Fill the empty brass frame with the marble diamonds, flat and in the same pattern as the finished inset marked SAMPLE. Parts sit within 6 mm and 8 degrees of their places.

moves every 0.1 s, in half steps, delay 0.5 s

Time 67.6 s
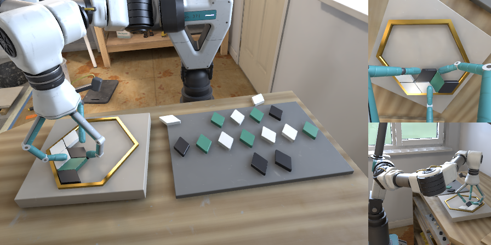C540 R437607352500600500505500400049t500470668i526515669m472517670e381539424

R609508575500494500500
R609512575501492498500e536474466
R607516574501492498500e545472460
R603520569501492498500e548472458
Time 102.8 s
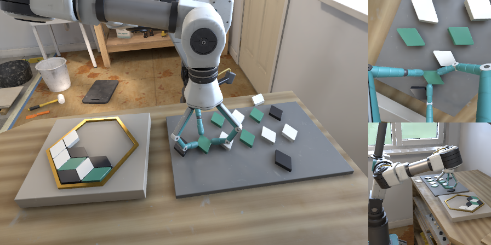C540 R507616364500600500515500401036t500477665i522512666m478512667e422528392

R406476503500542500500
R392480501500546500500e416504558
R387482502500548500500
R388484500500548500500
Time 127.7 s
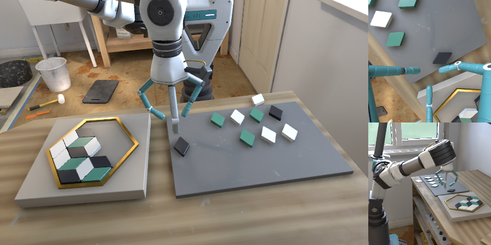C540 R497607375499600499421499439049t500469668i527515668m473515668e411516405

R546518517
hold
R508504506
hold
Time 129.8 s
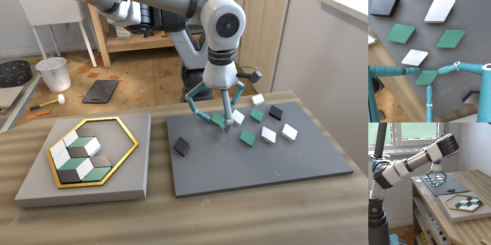C540 R519617383501600500423500436040t500474668i523514668m477513668e432516394

Ri494496497
Rt500504499i493496497m507496497
Ri492495496m508496496
Rt500505498i491495496m509495496
hold
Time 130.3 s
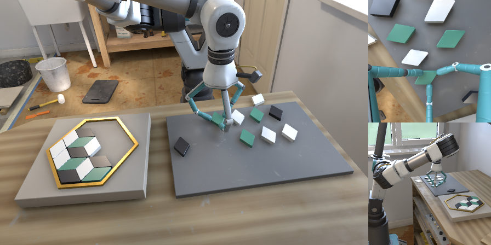C540 R519616383501600500423500436036t500477665i522512666m478512666e432516394

R503496502t500506497i490494495m510495495
R503486502
R496478502499502502500t500505498i492495496m508496496
R486474503499508502500
R466476501500518500500m508496497
R442480499500526500500
R417484496500532500500e421498540
R396488496499538502500e404504551
R384488495501542503500e393508560
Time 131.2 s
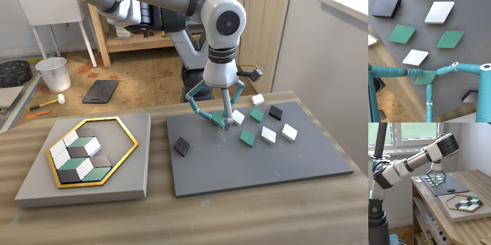C540 R519614383500600500423500436036t500477665i522512666m478512666e431514395

R377488495502544501500e391518566
R377488495502544501500e392522571
R376486497499544502500e396528576
R376486497501544503500e402534578
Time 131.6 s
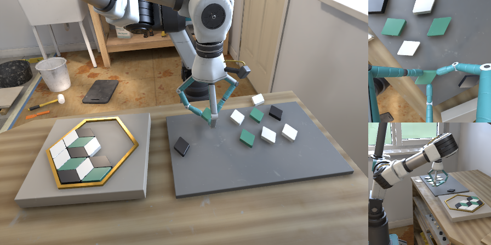C540 R508611382501600499414500449036t500477665i522512666m479512666e419514402

R379486496501544503500t500507497i490495496m510494496e405540580
R379486496501544503500e415544580
R380488495499544502500e419564575
R377488495499544502500e419582575
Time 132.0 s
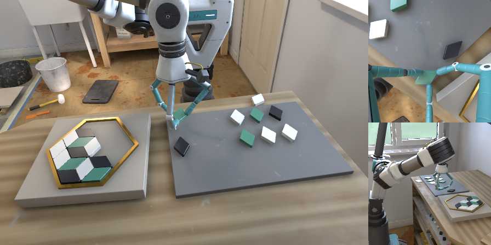C540 R487610381501600500404501472036t500477665i522512666m479512666e400517414

R377492495501544503500e427582574
R379492496501544503500e442568574
R386492496501544503500e454554570
R405492497501540503500
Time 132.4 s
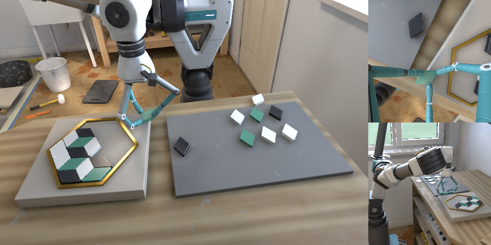C540 R463607379500600500400500502036t500477665i522512666m478512667e385524428

R431494498501532503500
R453496497501526503500t500506497m509495495e491492535
R472496498501518503500t500503499i494497498m506496497e499474526
R486494500e502472518
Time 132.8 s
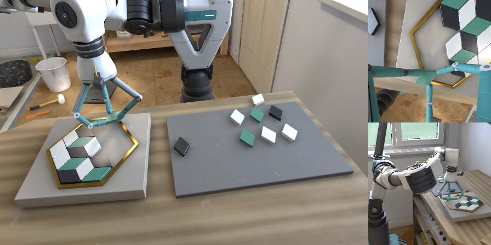C540 R444607378501600500403501525036t500477665i522512666m478512667e373537440

hold
Rt500504498i494497497
hold
hold
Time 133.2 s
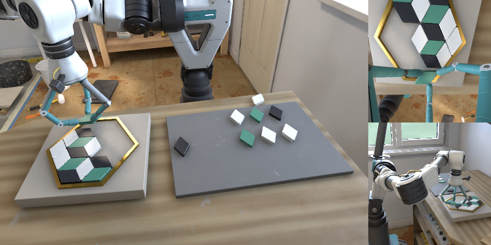C540 R431606377500600500410500543036t500477665i522512666m478512667e371538447

R502504504
R502512504498498499500
R502516504
R502516501
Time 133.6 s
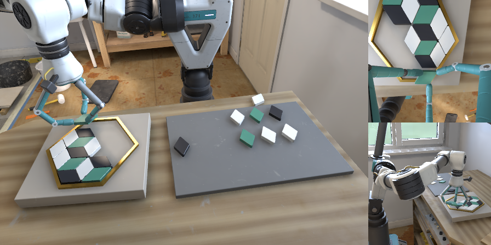C540 R430606377500600500411499545036t500476665i521512667m478512667e371536448

R502512501
R503510499t500503499i496498498m505498498
Rt500501499i498499499m502499499
Rt500499500i501500500m499500500
R502498501t500498500i501501500m499501500
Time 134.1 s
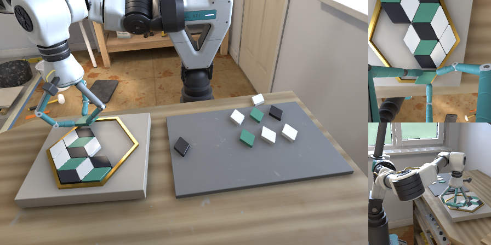C540 R430609378500600500410500545036t500476665i521512667m478512667e371538448

Rt500498500i502501500m498501500
Rt500495502i504503501m496503501
Rt500495503i504503502
Rm497502501
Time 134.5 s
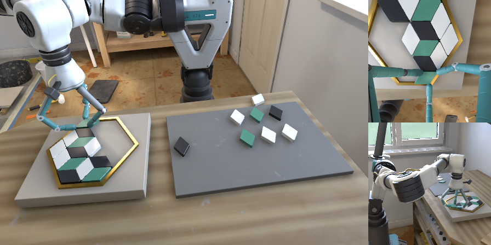C540 R430610377500600500410500545036t500476665i522512667m478512667e371539448

Rm499501501
Ri502501501
hold
Ri503501502
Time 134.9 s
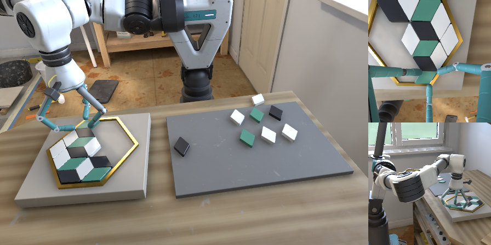C540 R430610377500600500410500545043t500472666i524514667m475514667e371539448

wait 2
R502488501i503501502
R506478502e498506499
R524470500500496500500i502501501e505496486
R549472500500488500500i499500499
R584476495500482500500e535440453
R611482491500476500500e552418439
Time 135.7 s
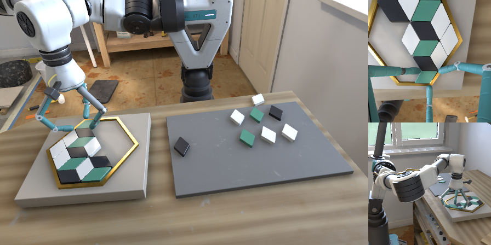C540 R430610377500600500410500545048t500470668i527515669m473515668e371538448

R628486491500474500500e569408429
R634490493500474500500i499500500e577416424
R635494491498474499500e580430424
R634496493499474497500e582444423
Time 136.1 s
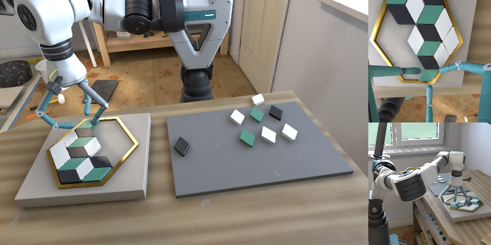C540 R437606377500600499408500540049t500470668i528516669m473515668e373534443

R634498493499472497500e585456423
R633500490499472497500e590464423
R633500490499472497500e596470425
R632502492501474498500
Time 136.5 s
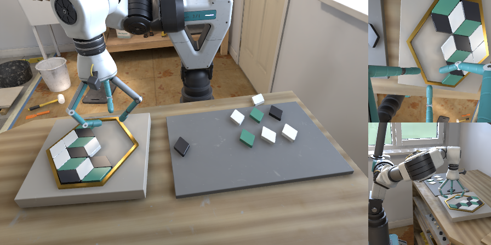C540 R456604375499600500404499527048t500470668i527516669m473515668e387518430

R634502493501474498500
R634504493499474497500
R635504491499474497500e605496439
R632504492498474499500e607500443
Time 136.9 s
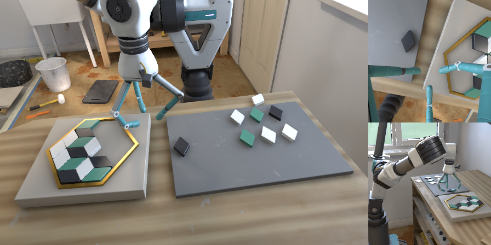C540 R481604373499600499400499509048t500470668i527516669m473515668e404509417

R633504490498474499500e611504448
R632506492498472499500e609512451
R632508492499472497500e611518455
R632510492499472497500
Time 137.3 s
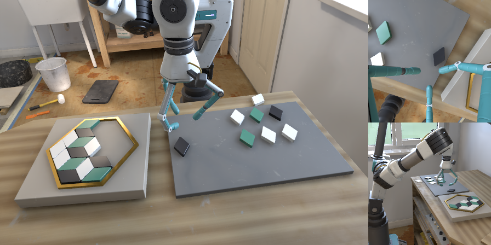C540 R504605372500600500400500493048t500470668i527516669m473515668e423506405

R632510492499474497500
R632512492498474499500
R625514492500474500500
R617516493500474500500e603540481
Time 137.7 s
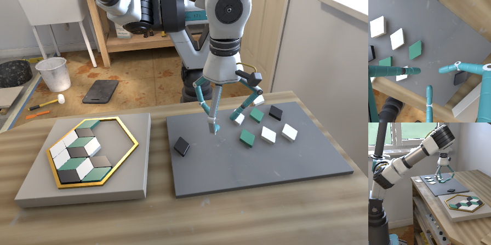C540 R524606370499600500402499479048t500470668i527516669m473515668e443507397

R593518496498476499500e584534488
R567518498498480499500e559528492
R537512499e533520494
R517506500499494497500
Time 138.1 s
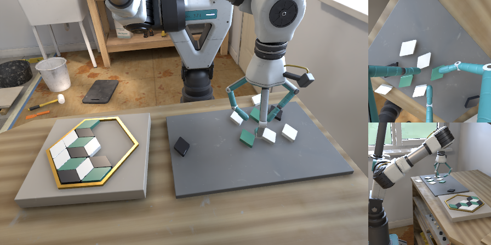C540 R546608368500600500407500464048t500470668i527516669m473515668e463512391

hold
hold
hold
hold
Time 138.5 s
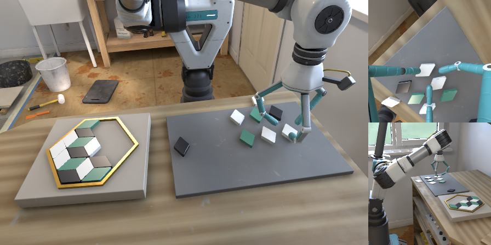C540 R561612367500600500412500452048t500470668i527516669m473515668e476517390

hold
hold
R501500503
hold
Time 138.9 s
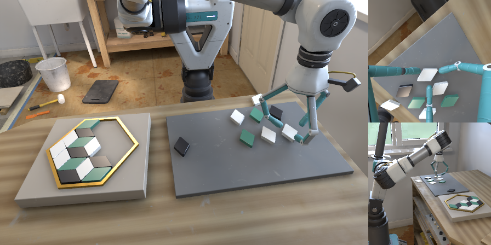C540 R563612367501600500413501450048t500470668i527516669m473515668e475517390

hold
R499508502499500502500
R499518502
R499524502501500503500
R502520501
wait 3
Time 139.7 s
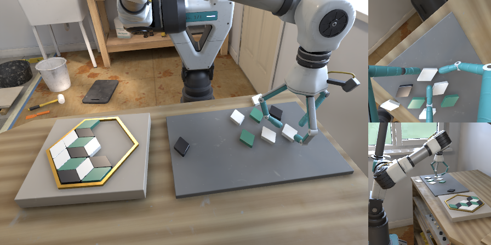C540 R562613367500600500413500450048t500470668i527516669m473515668e475518389

Rt500505499i495497499m505497499
Rt500511499i490494499m510495499
Rt500501499i498499498m502499498
Rt500504497i494496496m505497497
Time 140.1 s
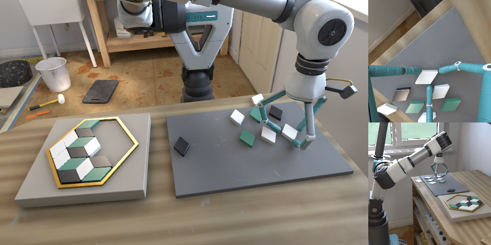C540 R562616367500600500413500450048t500470668i527516669m473515668e476519389

Rt500505496i492495495m507496496
Rt500503499i496497499m504498499
Ri496498499
Rt500502500m504498498
Ri495497497m505497497
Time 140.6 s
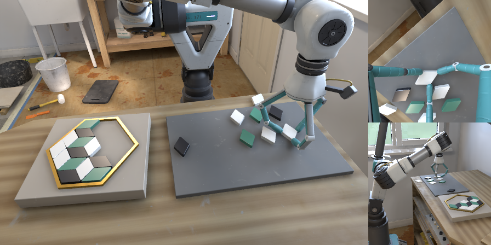C540 R562616367500600500413500450039t500474667i522513667m478513667e476519389

Rt500503499i494497497m506497497
Rt500504499i493496497m507496497
hold
Rt500505498i491495496m508495496
R502492504
R501482503t500507497i490494495m510495495
R491474503t500506497i491495496m509496496
R478470504t500504498i493496497m507497497
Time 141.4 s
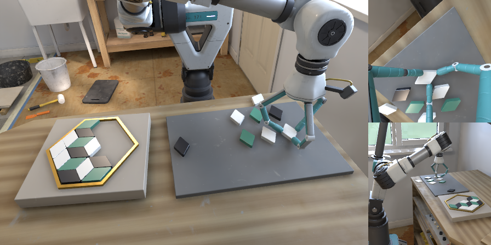C540 R562616367500600500413500450036t500477665i522512667m478512666e476519389

R453474504500498500500
R431480505e433478505
R405488504
R388494508
R379498509500498500500
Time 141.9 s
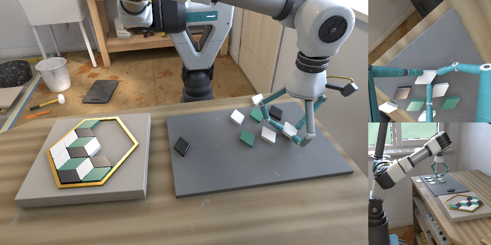C540 R561613367500600500413500450036t500477665i522512667m478512666e474518389

R375502508
R375502508e384500520
R375502508501498503500e389498527
R377502510e390500533
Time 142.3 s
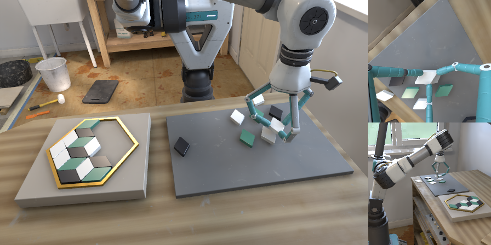C540 R546611368500600500414500450036t500477665i522512667m478512666e460514390

R377500510e387508536
R377496510e386512542
R376492507e387516548
R376490507501498503500e389518555
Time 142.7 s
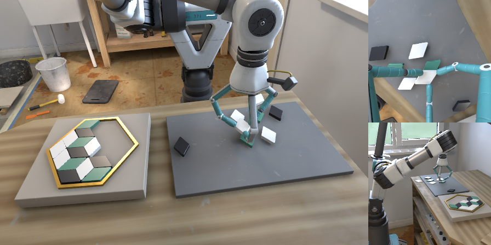C540 R527611368501600500414500449036t500477665i522512667m478512666e439513394

R377488510e393522560
R377486510e394528565
R377484510500498500500e398534570
R378482508e400540574
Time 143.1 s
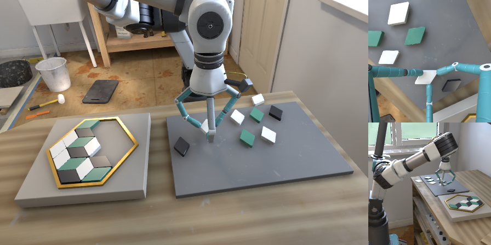C540 R505611369500600500414500448036t500477665i522512667m478512666e419514401

R378484508e409542576
R378484508501498503500
R378488508e418564572
R382490509501498503500t500505498i492496496m508496497e422576570
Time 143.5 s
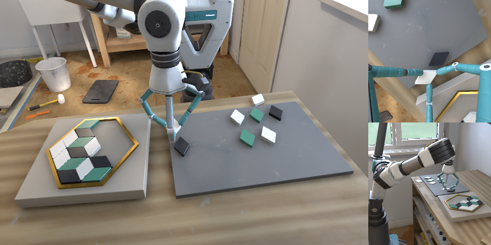C540 R483610370500600500415500448036t500477665i522512667m478512666e401518412

R389492509t500506497i491495495m509495496
R411492506t500507497i489494495m510495496
R435492506t500506497i491495496m509495496
R463494504i492496497m508496497
